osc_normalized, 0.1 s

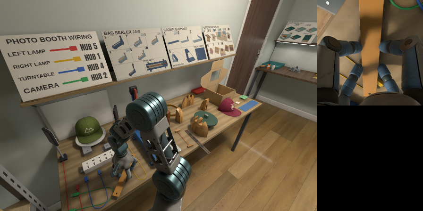R 404 -134 26, 0 0 -100, 95 -30 0, 48, tips 0 -33 157, 35 0 156, 0 34 157, -34 0 157. Base. Head -52 33. Camera -5 93 750, 51 -66 -55, -79 -61 0

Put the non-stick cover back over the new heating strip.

[-0.004, -0.026, 0.057, 0.000, 0.001, 0.056, 0.58, 0.000, 0.000, 0.000, 0.000, 0.000, 0.000, 0.000, 0.000, 0.000, 0.000, 0.000, 0.000, 0.000, 0.000, 0.000, 0.000, 0.000]
